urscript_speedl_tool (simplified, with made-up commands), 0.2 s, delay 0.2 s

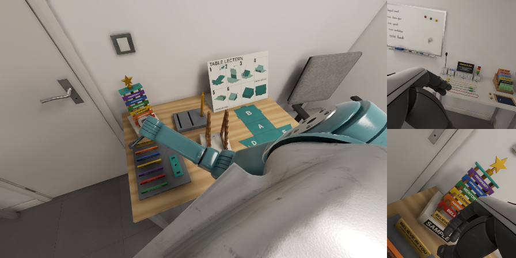R -210 558 430, -5 99 17, -48 -17 86, 17, tips 15 31 125, 21 63 126, 4 63 126. L -593 135 -140, -61 64 46, 63 4 77, 96, tips 15 12 123, 21 -106 124, 4 -106 125. Base. Head -42 51. Camera 1479, 0 77 63, 100 0 0

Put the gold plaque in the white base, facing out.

right: speedl(in_tool([0.045, 0.028, 0.071, 0.27, 0.05, 0.24]), a=5)
right: rq_move(212)
right: set_thumb([0.000, 0.000, 0.000])
right: set_index([0.000, 0.000, 0.000])
right: set_middle([0.000, 0.000, 0.000])
left: speedl(in_tool([0.000, 0.000, 0.000, 0.00, 0.00, 0.00]), a=5)
left: rq_move(0)
left: set_thumb([0.000, 0.000, 0.000])
left: set_index([0.000, 0.000, 0.000])
left: set_middle([0.000, 0.000, 0.000])
set_base([0.000, 0.000, 0.00])
set_head([0.00, 0.00])
